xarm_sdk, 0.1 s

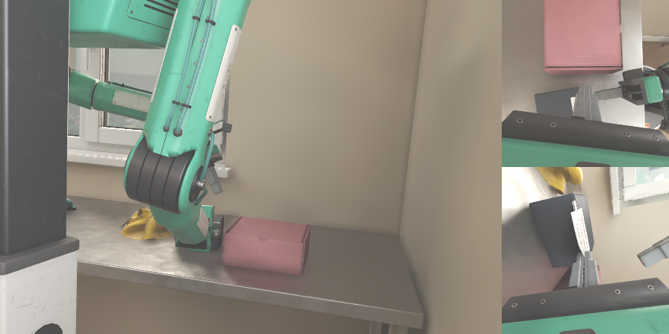R 501 19 859, 92 36 -18, 16 6 98, 0. L 531 13 951, 1 -47 -88, -100 -3 0, 0. Base. Camera -540 -558 1187, 91 40 -14, 41 -91 7
right.set_servo_cartesian([500.9, 19.0, 859.0, 100.1, -0.2, 111.5])
right.set_gripper_position(0)
left.set_servo_cartesian([531.4, 12.8, 951.5, 179.9, -28.2, -88.1])
left.set_gripper_position(0)
base.move(0.0, 0.0, 0.0)

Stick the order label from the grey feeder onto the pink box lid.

right.set_servo_cartesian([499.6, 18.7, 869.1, 100.5, -0.2, 111.4])
left.set_servo_cartesian([531.2, 12.5, 951.6, 179.9, -28.3, -88.1])
left.set_gripper_position(4)
base.move(0.2, 0.0, 0.0)
